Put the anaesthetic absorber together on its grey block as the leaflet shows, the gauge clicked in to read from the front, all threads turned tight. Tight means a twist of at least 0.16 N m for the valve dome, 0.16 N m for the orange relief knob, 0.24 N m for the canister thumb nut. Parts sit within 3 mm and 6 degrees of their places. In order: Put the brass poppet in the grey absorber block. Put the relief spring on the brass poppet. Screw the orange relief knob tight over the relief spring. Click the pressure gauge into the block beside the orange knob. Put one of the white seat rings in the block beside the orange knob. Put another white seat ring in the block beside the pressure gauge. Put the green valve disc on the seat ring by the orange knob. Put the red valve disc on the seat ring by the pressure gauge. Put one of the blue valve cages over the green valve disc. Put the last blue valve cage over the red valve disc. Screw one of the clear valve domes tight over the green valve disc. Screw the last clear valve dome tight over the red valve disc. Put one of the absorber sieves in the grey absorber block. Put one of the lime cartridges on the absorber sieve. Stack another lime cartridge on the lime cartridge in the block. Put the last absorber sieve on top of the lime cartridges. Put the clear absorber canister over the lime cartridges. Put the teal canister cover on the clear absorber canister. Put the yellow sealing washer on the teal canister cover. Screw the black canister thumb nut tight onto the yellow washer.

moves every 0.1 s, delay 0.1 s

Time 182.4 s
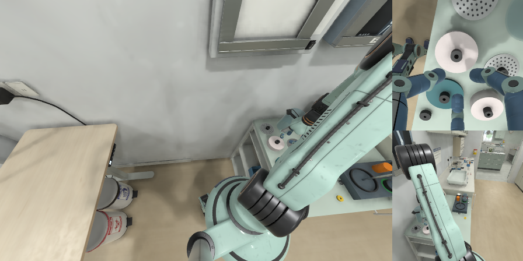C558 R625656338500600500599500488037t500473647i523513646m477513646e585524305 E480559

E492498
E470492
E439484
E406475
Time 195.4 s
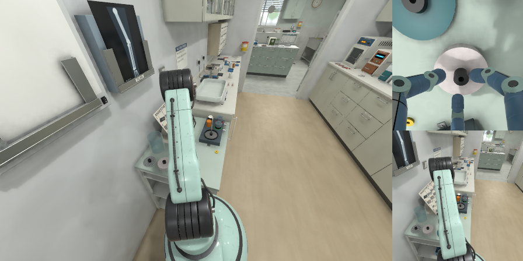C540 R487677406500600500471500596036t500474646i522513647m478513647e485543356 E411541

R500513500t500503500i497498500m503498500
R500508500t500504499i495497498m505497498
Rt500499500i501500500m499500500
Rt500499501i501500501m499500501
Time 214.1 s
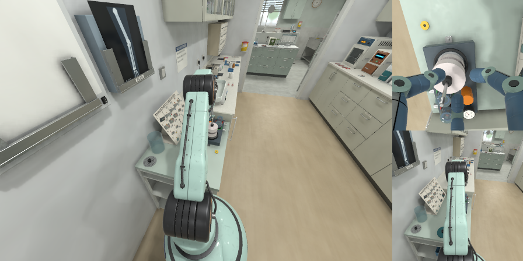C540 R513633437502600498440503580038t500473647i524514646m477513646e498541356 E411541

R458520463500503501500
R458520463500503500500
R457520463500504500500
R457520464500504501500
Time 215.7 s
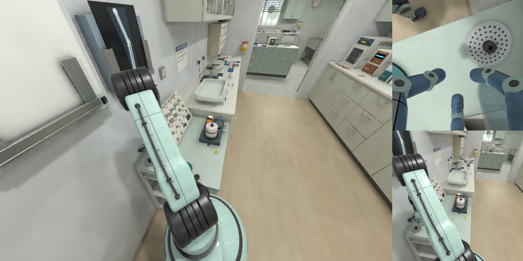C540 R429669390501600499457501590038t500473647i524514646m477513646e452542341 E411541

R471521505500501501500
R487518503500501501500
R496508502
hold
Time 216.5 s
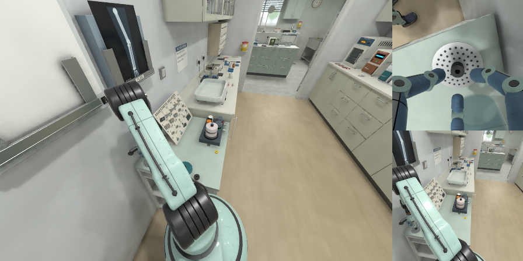C540 R417677392500600500459500591038t500473647i524514646m477513646e447549345 E411541

R500517500
R500517500t500504500i496498500m503498500
R500515500t500504499i496498499m504498499
R500513500t500503500i497498500m503499500
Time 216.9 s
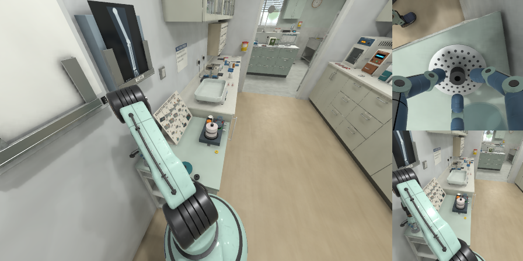C540 R417685392500600500459500591034t500475647i522513646m478512646e445554347 E411541

R500508500t500504498i495497498m505497498
Rt500499500i501500500m499500500
Rt500504499i495497498m505497498
Rt500502501i498499501m502499501
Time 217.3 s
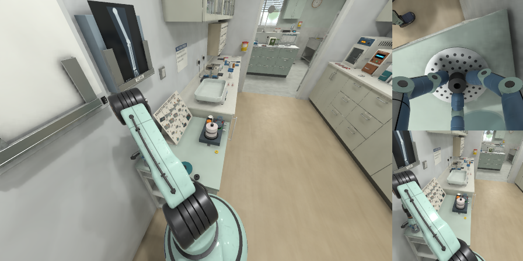C540 R417688392500600500459500591028t500478646i519511645m481511645e445555348 E411541

Rt500503501
Rt500503501i498499502m501499502
Rt500504501i497498501m503498501
Rt500499500i496498500m504498500
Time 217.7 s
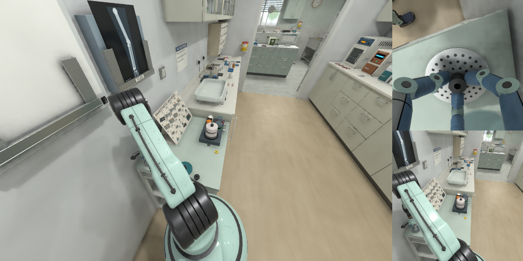C540 R417687392500600500459500591022t500481647i517510647m484509647e445555348 E411541

Rt500501499i498499499m501499499
Rt500507497i492496496m507496496
Rt500512495i487492493m513493493
Rt500515493i483490490m517491490
Rt500513494
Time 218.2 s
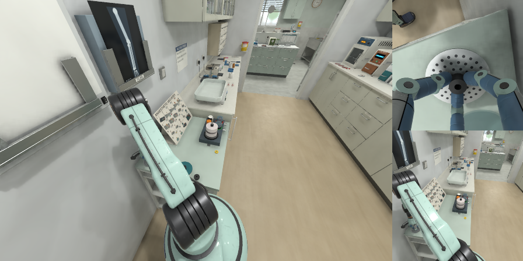C540 R417688392500600500459500591018t500483646i515509647m485508646e445555348 E411541

hold
hold
R502488500
R508477499
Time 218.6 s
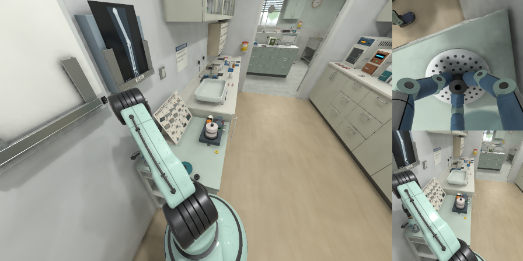C540 R418687392500600500459500591017t500484646i515508646m486508646e445554347 E411541

R525473497500499500500
R542475496500498500500
R551476499500497500500
R553476503500497500500
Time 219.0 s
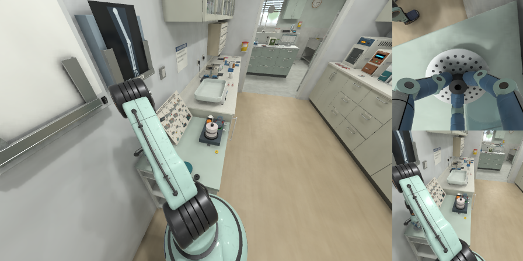C540 R431676391499600500457499590017t500484646i515508646m486508646e456542344 E411541

R552476507499497499500
R552476511499497499500
R551476515500497499500
R549476519500497499500
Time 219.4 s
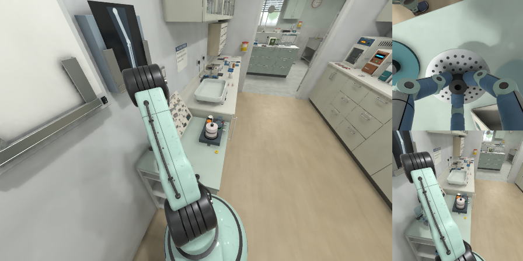C540 R454665395499600500452500588017t500484646i515508646m486508646e470533343 E411541

R548476523500497499500
R547475526500497500500
R545475528500497500500
R544476529500497499500
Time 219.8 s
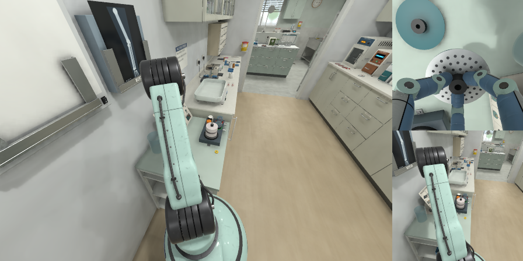C540 R475654405499600500448499586017t500484646i515508646m486508646e482531343 E411541

R542477531500497499500
R542476534500496499500i483492491m516490491
R541476535500497499500
R541476535500497500500
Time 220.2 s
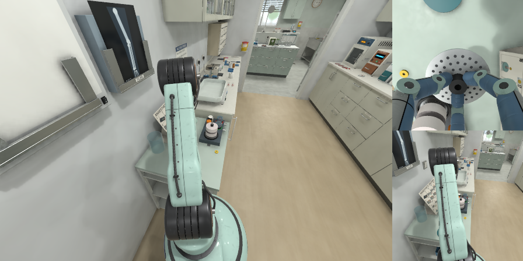C540 R494643419500600500444500583017t500484646i515508646m485508646e491533348 E411541

R540477534500497500500
R540477535501497499500
R539477535501497499500
R540477535500497500500
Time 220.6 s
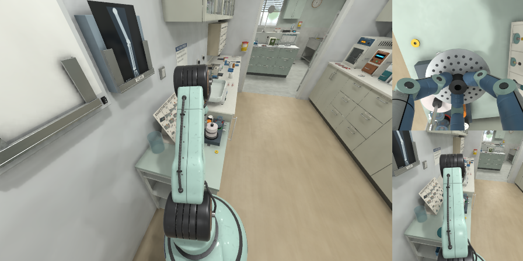C540 R512633435500600500440500580017t500484646i514509646m485508646e500541356 E411541

R540480534500497500500
R537487532501497500500
R525503522
R512516511
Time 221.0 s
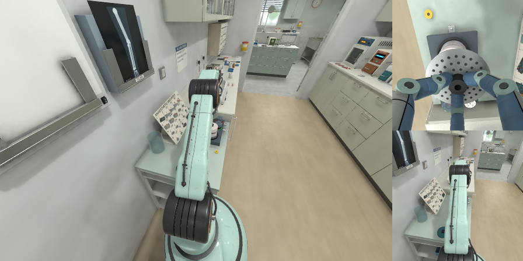C540 R528625449499600500437500577017t500484646i514509646m485508646e510557365 E411541

R504514504
hold
hold
hold
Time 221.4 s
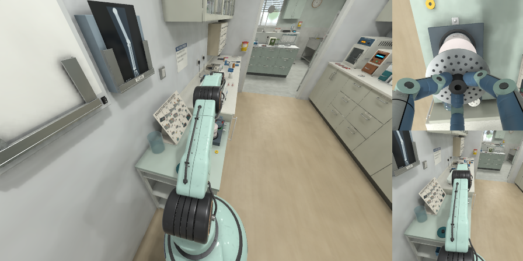C540 R530630450500600500437500577017t500484646i514509646m485508646e511559366 E411541

R500503501
R500506501
R500508500
R500509499
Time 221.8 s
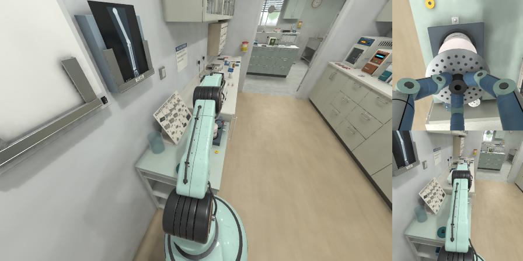C540 R530632451500600500437500577017t500484646i514509646m485508646e511559366 E411541

R500506500
hold
hold
hold
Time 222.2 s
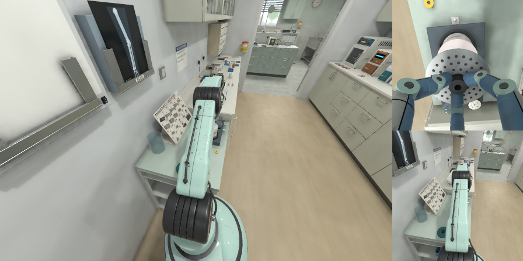C540 R530634451500600500437500577017t500484646i514509646m485508646e511560367 E411541

R500502500
R500505500
R500514500
R500522500
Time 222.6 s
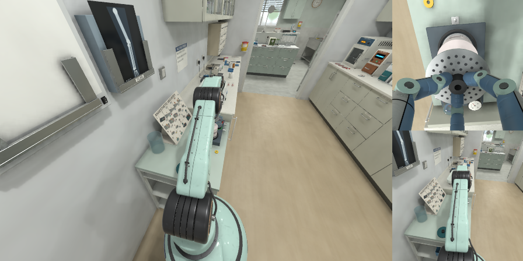C540 R530637451500600500437500577017t500484646i514509646m485508646e511560367 E411541

R500527500
R500527500
R500522500
R500514500t500508496i489493494m512493493
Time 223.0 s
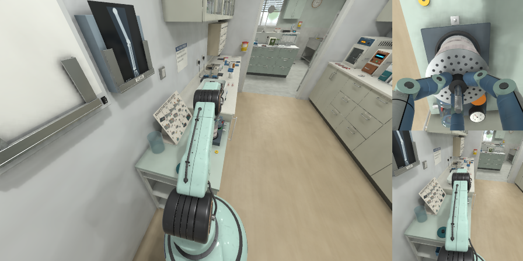C540 R530648451500600500437500577017t500484646i514509646m485508646e511564369 E411541

R500506500
hold
Rm512494494
hold
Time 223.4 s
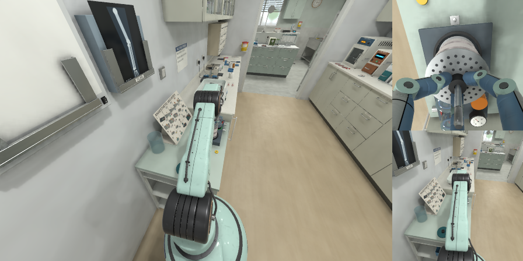C540 R530650451500600500437500577018t500483646i515508646m485508646e511565369 E411541

R500500500t500507497i491495496m509495496
Rt500502499i497498499m503498499
Rt500499500i501501500m499500500
Rt500497500i503502500m497501500
Rt500496500i504502500m496502500
